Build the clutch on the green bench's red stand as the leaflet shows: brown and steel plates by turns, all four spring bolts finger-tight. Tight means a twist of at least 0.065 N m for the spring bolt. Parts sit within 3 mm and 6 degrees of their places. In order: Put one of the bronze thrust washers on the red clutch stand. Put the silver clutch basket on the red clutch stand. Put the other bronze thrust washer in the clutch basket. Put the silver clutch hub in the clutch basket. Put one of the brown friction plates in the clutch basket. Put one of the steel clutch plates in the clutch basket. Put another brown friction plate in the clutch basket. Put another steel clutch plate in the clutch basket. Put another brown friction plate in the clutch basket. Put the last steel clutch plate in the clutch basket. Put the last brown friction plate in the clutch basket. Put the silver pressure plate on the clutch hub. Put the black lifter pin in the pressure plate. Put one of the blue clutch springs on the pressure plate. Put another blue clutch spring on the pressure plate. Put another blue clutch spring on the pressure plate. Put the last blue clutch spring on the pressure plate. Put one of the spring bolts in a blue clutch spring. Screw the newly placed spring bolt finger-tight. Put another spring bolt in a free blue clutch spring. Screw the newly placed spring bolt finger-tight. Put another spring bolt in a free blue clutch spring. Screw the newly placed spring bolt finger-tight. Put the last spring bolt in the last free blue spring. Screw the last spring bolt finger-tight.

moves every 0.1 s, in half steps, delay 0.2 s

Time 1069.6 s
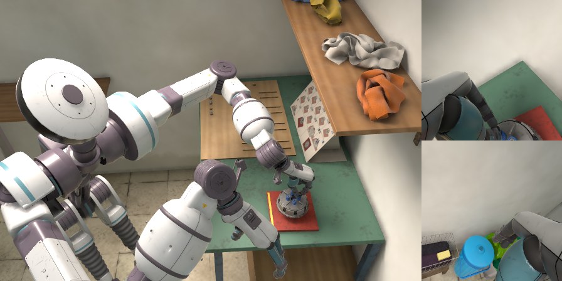C544 R520721378501600500575499434119t521486652i530630654m506630655e425723328 L575802488506600501401506488000t523455653i525429655m509444579e500734591

L500500500
L500494500
hold
hold
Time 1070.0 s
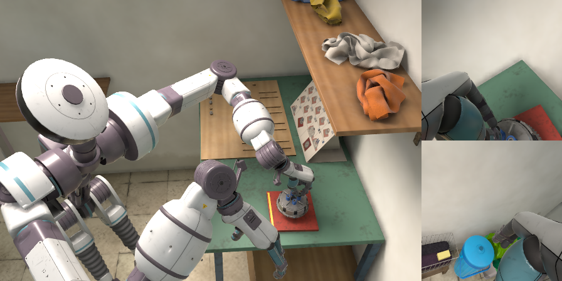C544 R520721378501600500575499434119t521486652i530630654m506630655e425723328 L574803488506600501401506488000t523455653i525429655m509444579e500734591

hold
hold
hold
L499504502497502501500
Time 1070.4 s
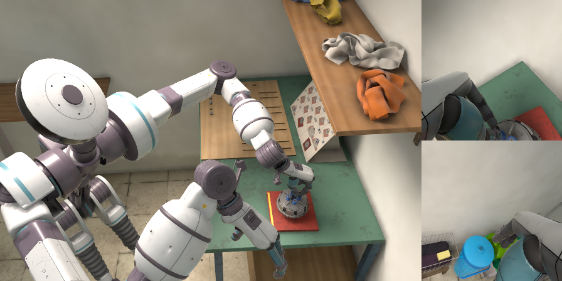C544 R520721378501600500575499434119t521486652i530630654m506630655e425723328 L575802488506600501401506488000t523455653i525429655m509444579e500734591

L500504504
L500506504497502501500
L500504500
L498508499
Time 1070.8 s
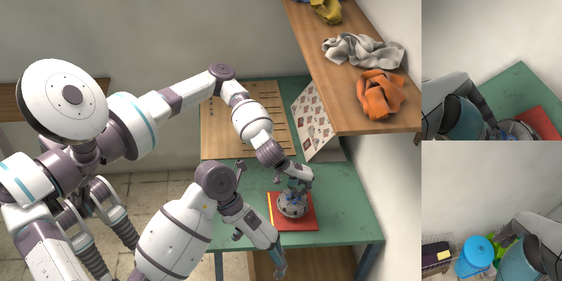C544 R520721378501600500575499434119t521486652i530630654m506630655e425723328 L575802489506600499401506489000t524455653i525429655m509444579e498737592

L500506500t501491497i501511496
L500500500
hold
hold
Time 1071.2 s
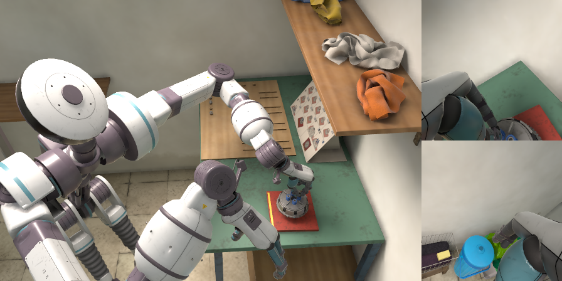C544 R520721378501600500575499434119t521486652i530630654m506630655e425723328 L575803489506600499401506490000t523454653i524429655m509444579e497738592

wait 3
Lt500492498i501509497
Lt500497499i500504499
Lt500501500i500499500
hold
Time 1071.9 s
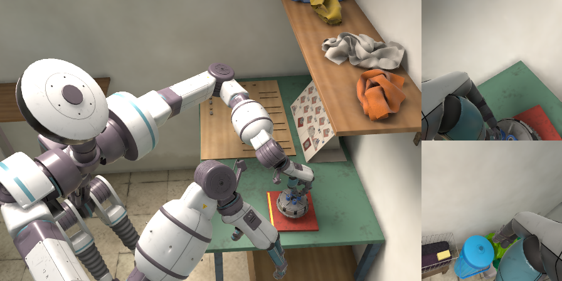C544 R520721378501600500575499434119t521486652i530630654m506630655e425723328 L575803489506600499401506489000t523455653i524429655m509444579e497738592

Lt500501500
Lt500501500i500500499
Lt501503500i500498500
Lt500507500i499493500m500500502
Lt499506500i499493500m500502505
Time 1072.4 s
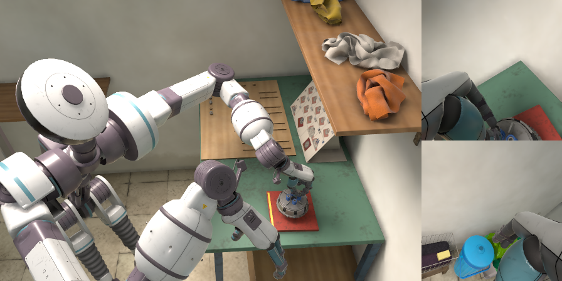C544 R520721378501600500575499434119t521486652i530630654m506630655e425723328 L575803489506600499401506489001t523457653i524427655m509444579e497738592

Lt498503500i499496500m500501510
Lm500501506
L502500501499512502500i500501500
L504502502499526506500m500500503
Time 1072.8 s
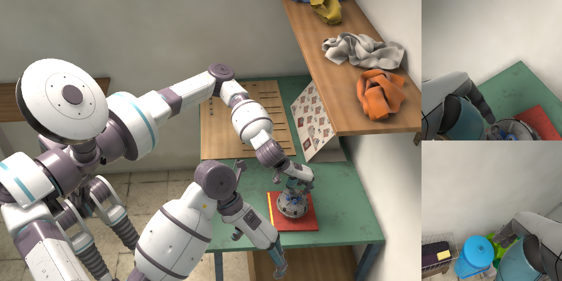C544 R520721378501600500575499434119t521486652i530630654m506630655e425723328 L574803489506600499401506489009t522462653i523421655m509446584e497738592

L504504502500534509500
L505500503501536507500
L504500502500526504500m500500503
hold
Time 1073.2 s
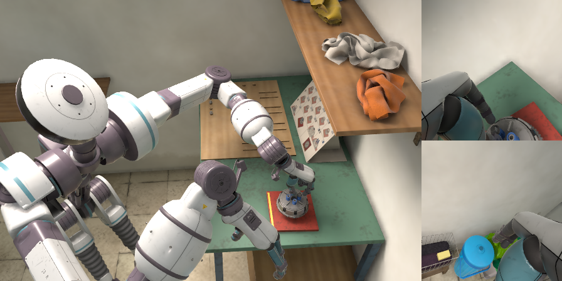C544 R520721378501600500575499434119t521486652i530630654m506630655e425723328 L575803489502600498400502504008t522462653i523421655m509446589e494742594

Lm500500503
hold
hold
Lt500497500i501503500
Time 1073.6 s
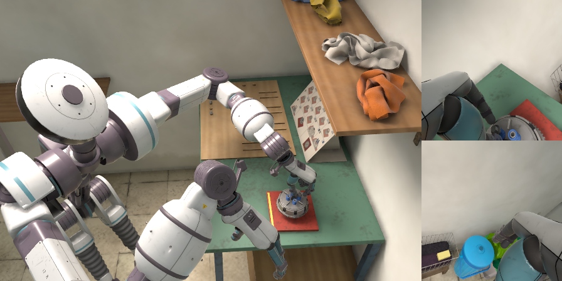C544 R520721378501600500575499434119t521486652i530630654m506630655e425723328 L575803489500600498401500516008t522462653i523421655m509446593e491745595

Lt500495500i501506500
hold
Lt499496500i500506500
Lt499500500i500501500
Lt500497499i500504499m500500499
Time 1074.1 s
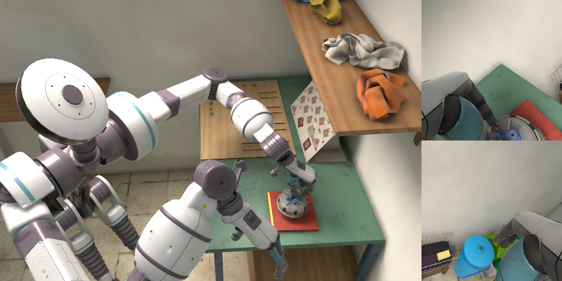C544 R520721378501600500575499434119t521486652i530630654m506630655e425723328 L575803489500600498401500515002t522458653i524426655m509446593e491745595

L500500500t501495498i501506498m500500496
hold
Lt501494499i501506498m500500496
Lm500500496
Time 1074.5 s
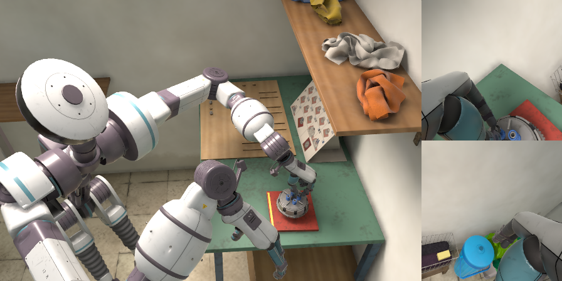C544 R520721378501600500575499434119t521486652i530630654m506630655e425723328 L575803489500600498401500515000t521457653i524428655m509446591e491745595

Lm500500496
Lt501494498i501506498m500500497
Lt501493498i501507498m500500497
Lt501492498i501508498m500500497
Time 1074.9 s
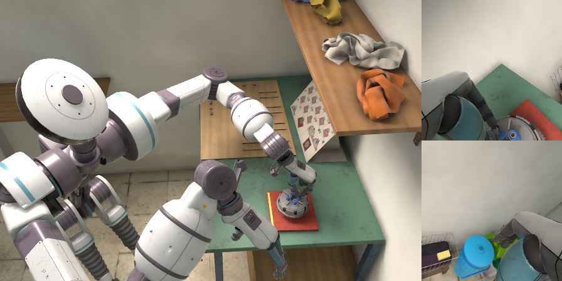C544 R520721378501600500575499434119t521486652i530630654m506630655e425723328 L575803489500600498401500515000t521456653i524429655m509446585e491745595

Lt501491498i501509498m500500496
hold
Lm500499497
hold
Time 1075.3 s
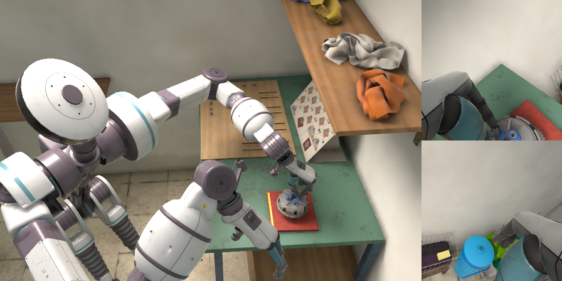C544 R520721378501600500575499434119t521486652i530630654m506630655e425723328 L575803489500600498401500515000t521456653i524429655m509445582e491745595

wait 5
Lt501493498i501506498m500500501
Lt500503500i501497500m500500503
Lt500505500i501495500m500500504
Li500496500
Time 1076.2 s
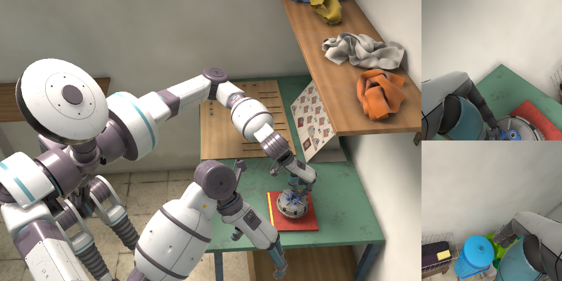C544 R520721378501600500575499434119t521486652i530630654m506630655e425723328 L575803489500600498401500515000t521456653i524429655m509444580e491745595

Lm500500503
Lt501501500i499499500
Lt501499500i499501500m500500502
Lt501496499i500504499m500500502
Lt501490498i501510498
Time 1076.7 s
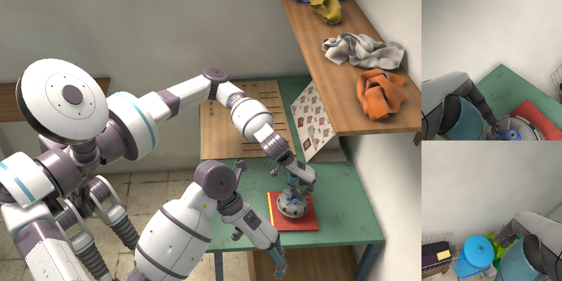C544 R520721378501600500575499434119t521486652i530630654m506630655e425723328 L575803489500600498401500515005t521460653i524425655m509445585e491745595

Lt502486497i502513497
Lt499488498i502513498m500500501
Li502512497
Lt498489497
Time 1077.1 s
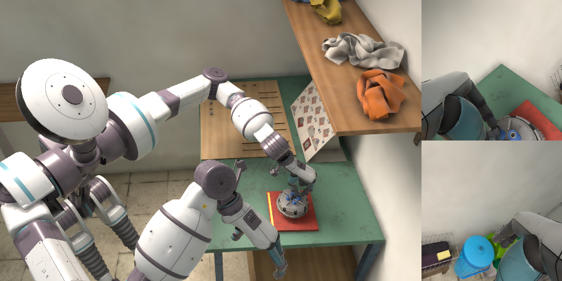C544 R520721378501600500575499434119t521486652i530630654m506630655e425723328 L575803489500600498401500515000t522455653i524429655m509445587e491745595

Lt499488497i503512496
Lt499487497i504512496m500500501
Lt499486497i504512496
Li503513496
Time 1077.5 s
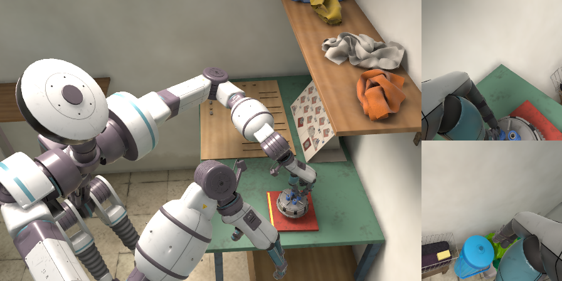C544 R520721378501600500575499434119t521486652i530630654m506630655e425723328 L575803489500600498401501515000t519455653i526431655m509445587e492745595

Lt500486497
Li501513497
Lt496497500i503503500
Lt495500500i505501499
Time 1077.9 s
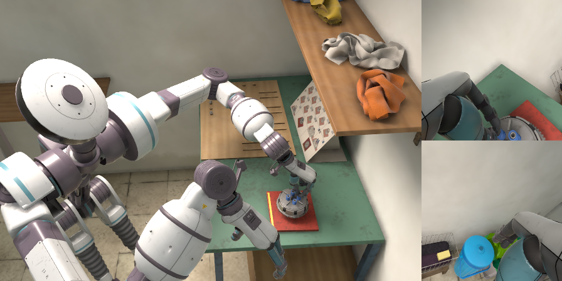C544 R520721378501600500575499434119t521486652i530630654m506630655e425723328 L575803489500600498401501515000t514451653i531432656m509445588e491745595

Lt494502500i504499499
Lt498504500i501497499
Lt504507500i496493500
Lt511508500i491492500
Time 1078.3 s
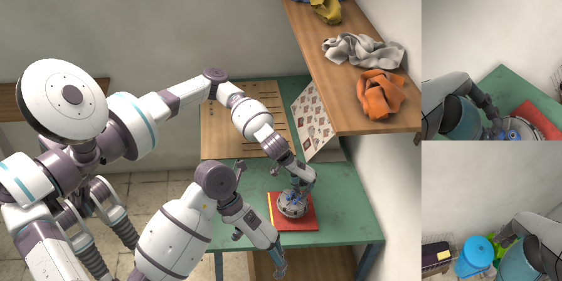C544 R520721378501600500575499434119t521486652i530630654m506630655e425723328 L575803489500600498401500515000t508452653i536433655m509445588e491745595

Lt512507500i489494500
Lt509502500i492499500
Lt505494499i497506499
Lt503488498i501512498
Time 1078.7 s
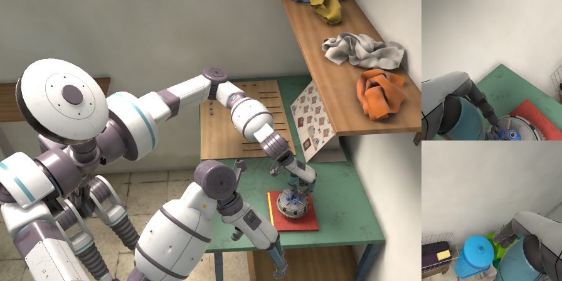C544 R520721378501600500575499434119t521486652i530630654m506630655e425723328 L575803489500600498401500515004t519459653i526425655m509445588e491745595

Lt502487497i502514497
Lt499488497
Lt498489497
Lt498488497i503512497
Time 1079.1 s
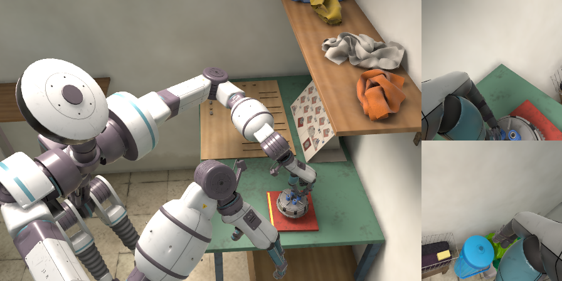C544 R520721378501600500575499434119t521486652i530630654m506630655e425723328 L575803489500600498401500515000t522455653i524430655m509445588e491745595

Lt499487497i504512496
Lt499487497i504512496
Lt499486497i503513496
Lt500486497i502513496
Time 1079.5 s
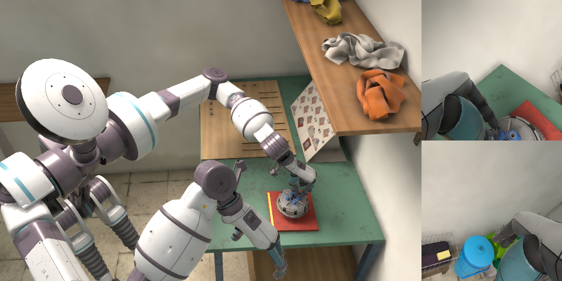C544 R520721378501600500575499434119t521486652i530630654m506630655e425723328 L575803489500600498401501515000t518454653i528431655m509445588e491745595

hold
Li500513496
Lt495499500i503502500
Lt493501500i505500500
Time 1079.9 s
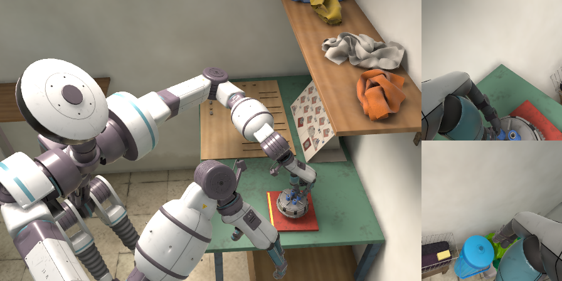C544 R520721378501600500575499434119t521486652i530630654m506630655e425723328 L575803489500600498401501515000t514451653i532433656m509445588e491745595

L500504500t496503500i504498500
Lt502506500i499495500
Lt508508500i493492500
Lt512507500i489493500
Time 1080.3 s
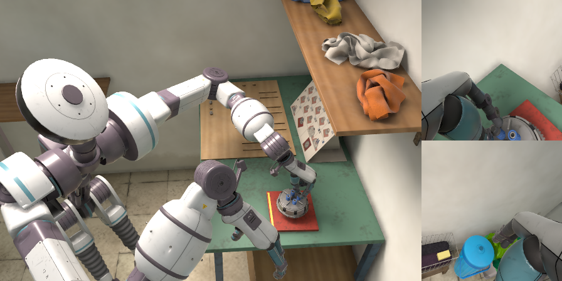C544 R520721378501600500575499434119t521486652i530630654m506630655e425723328 L575803489500600498401500515000t508452653i536433656m509445588e491745595

Lt510504500i490497500
Lt506497499i495504499
Lt503490498i499511498
Lt502486497i502514497
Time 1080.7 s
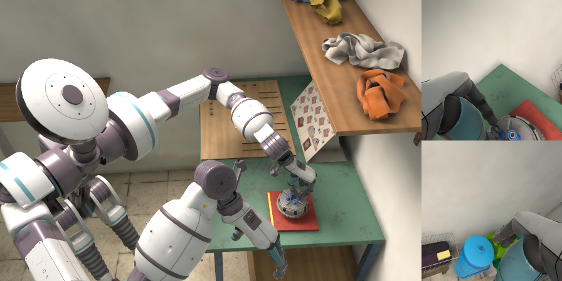C544 R520721378501600500575499434119t521486652i530630654m506630655e425723328 L575803489500600498401500515004t521459653i524425656m509445588e492745595

Lt499488497i502513496
Li502512496
Lt499488497i503512496
Lt499488497
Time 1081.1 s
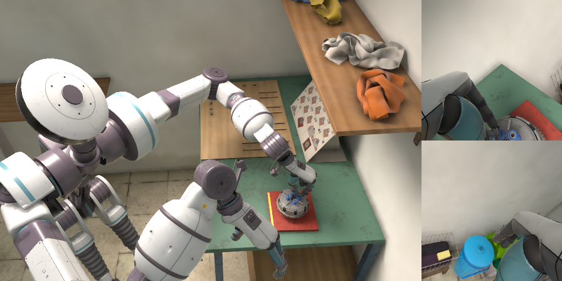C544 R520721378501600500575499434119t521486652i530630654m506630655e425723328 L575803489500600498401501515000t521455653i524430655m509445588e492745595

Lt499487497i504512496
Lt499486497i504513496
hold
Lt501486498i502513497
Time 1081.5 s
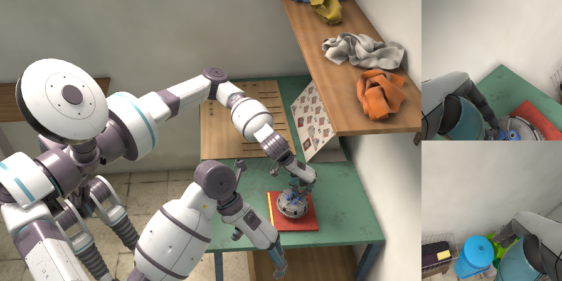C544 R520721378501600500575499434119t521486652i530630654m506630655e425723328 L575803489500600498401501515000t517453653i529431655m509445588e492745595

Lt502487498i500513497
Lt496498500i503503500
Lt494501499i504500499
hold
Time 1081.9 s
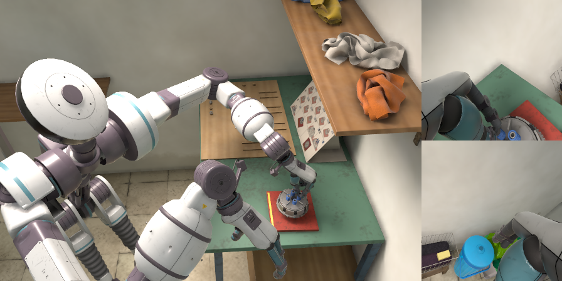C544 R520721378501600500575499434119t521486652i530630654m506630655e425723328 L575803489500600498401501515000t513450654i532433656m509445588e492745595

Lt499505500i501496500
Lt505507500i495493500
Lt511508500i490492500
Lt512506500i489494500
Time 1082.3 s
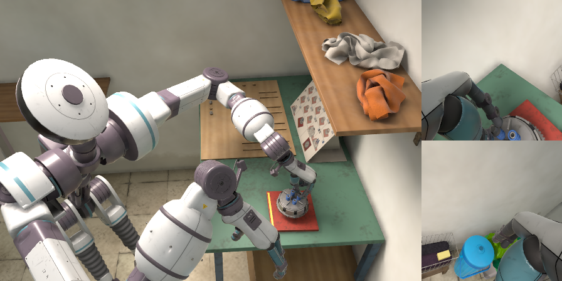C544 R520721378501600500575499434119t521486652i530630654m506630655e425723328 L575803489500600498401500515000t509453653i535432655m509445588e492745595

Lt508500499i493500499
Lt504493499i498508499
Lt502487498i501513498
Lt499488498i502514497
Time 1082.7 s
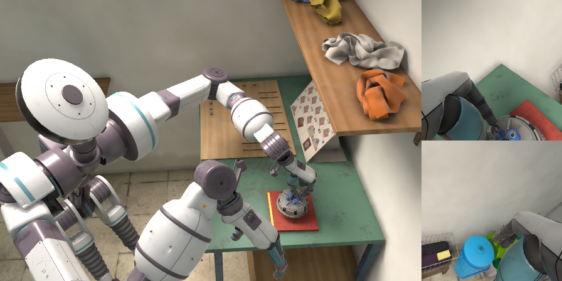C544 R520721378501600500575499434119t521486652i530630654m506630655e425723328 L575803489500600498401500515002t521458653i524426655m509445588e492745595

Lt499489497
Lt499489497i503512496
Lt499488497
Lt499487497i504512496
